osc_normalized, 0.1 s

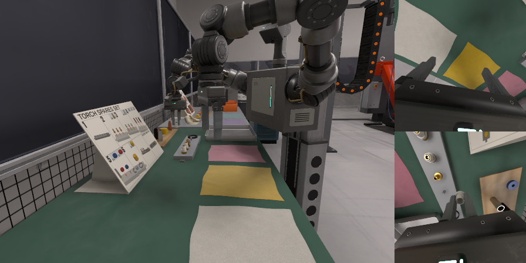R 534 -171 138, 0 0 -100, 94 -33 0, 19. L 503 384 217, 0 0 -100, 0 -100 0, 110. Base. Camera 667 945 349, -21 -95 -23, -97 22 -3

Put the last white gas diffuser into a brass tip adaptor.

[-0.063, 0.081, -0.001, 0.000, 0.000, 0.000, 1.00, 0.000, 0.000, 0.000, 0.000, 0.000, 0.000, -1.00, 0.000, 0.000, 0.000]
